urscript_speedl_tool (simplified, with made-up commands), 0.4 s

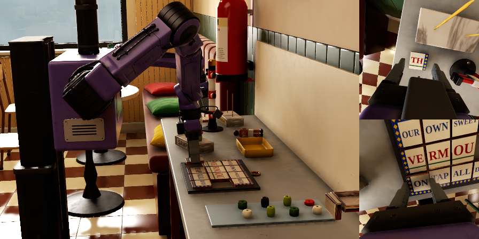R 35 496 1593, 7 100 -6, 8 -7 -99, 54. L 101 483 2240, 20 98 3, 19 -1 -98, 72. Base. Camera 1296, -1 23 97, 100 2 0

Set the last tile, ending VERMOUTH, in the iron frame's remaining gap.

right: speedl(in_tool([0.001, -0.001, 0.001, 0.00, 0.00, 0.00]), a=5)
right: rq_move(121)
left: speedl(in_tool([-0.003, 0.001, 0.011, 0.01, 0.00, -0.01]), a=5)
left: rq_move(59)
set_base([0.000, 0.000, 0.000])
